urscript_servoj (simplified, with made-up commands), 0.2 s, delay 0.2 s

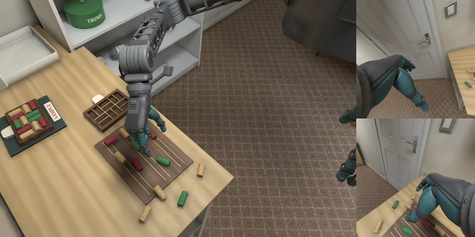R joints 17 61 -14 108 75 -59 21, 544 -314 217, -3 41 -91, 99 13 3, 51, tips 15 2 124, 15 91 125, 6 44 75, -10 40 67. L joints 99 33 -72 114 67 -102 88, 493 54 454, 5 -11 -99, -98 -19 -3, 96, tips 15 12 123, 21 -106 124, 4 -106 125, -13 -107 122. Torso joints 506. Base. Camera 808 -76 817, -49 -30 -82, -52 85 -1
right: servoj([0.3038, 1.0651, -0.2510, 1.8773, 1.3045, -1.0291, 0.3747])
right: rq_move(121)
right: set_thumb([0.015, 0.002, 0.124])
right: set_index([0.015, 0.091, 0.125])
right: set_middle([0.006, 0.044, 0.075])
right: set_ring([-0.010, 0.040, 0.067])
left: servoj([1.7343, 0.5696, -1.2480, 1.9944, 1.1727, -1.7888, 1.5317])
left: rq_move(0)
left: set_thumb([0.015, 0.012, 0.123])
left: set_index([0.021, -0.106, 0.124])
left: set_middle([0.004, -0.106, 0.125])
left: set_ring([-0.013, -0.107, 0.122])
set_torso([0.506])
set_base([0.000, 0.000, 0.0000])

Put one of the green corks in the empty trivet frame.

right: servoj([0.3812, 0.8270, -0.3692, 1.6151, 1.3231, -0.9553, 0.2311])
right: rq_move(120)
right: set_index([0.015, 0.092, 0.125])
right: set_middle([0.006, 0.044, 0.074])
right: set_ring([-0.010, 0.041, 0.066])
set_base([0.000, 0.000, -0.0003])
